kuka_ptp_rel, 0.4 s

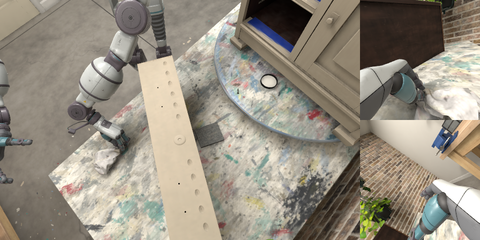R joints 50 46 -66 54 25 39 128, 821 -361 300, 36 93 0, 93 -36 -1, 119, tips 21 -14 152, 30 130 154, 6 130 155. L joints 55 -11 -88 35 5 -89 150, 712 -74 45, 38 13 -92, -21 -95 -22, 0, tips 21 -48 153, 30 -66 156, 6 -63 154. Torso joints 557. Camera 982 303 1003, -38 -9 -92, 1 100 -10

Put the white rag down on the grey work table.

L: GRIP(3.6)
L: SET_thumb({thumb_x 0.1, thumb_y 13.5, thumb_z 2.2})
L: SET_index({index_x 0.5, index_y -15.6, index_z 2.2})
L: SET_middle({middle_x -0.2, middle_y -13.8, middle_z 2.0})
